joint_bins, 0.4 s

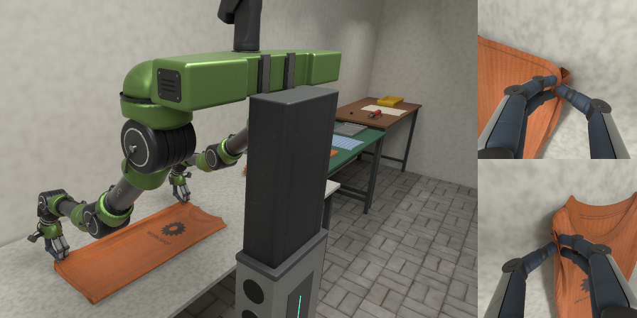R joints 12 44 33 6 -55 164, 684 -353 843, -30 -1 -95, -95 -3 30, 1, tips 0 -8 142, 12 9 145, -12 10 145. L joints 2 36 49 -9 -62 -166, 673 253 845, -28 -1 -96, 93 24 -28, 0, tips 0 5 141, 12 -8 144, -12 -7 144. Torso joints 690. Base. Camera -492 651 1670, 59 -72 -36, -76 -65 3

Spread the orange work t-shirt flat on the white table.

128 130 124 128 130 128 0 128 128 128 128 128 128 128 128 128 128 128 126 128 129 128 0 128 128 128 128 128 128 128 128 128 128 128 128 128
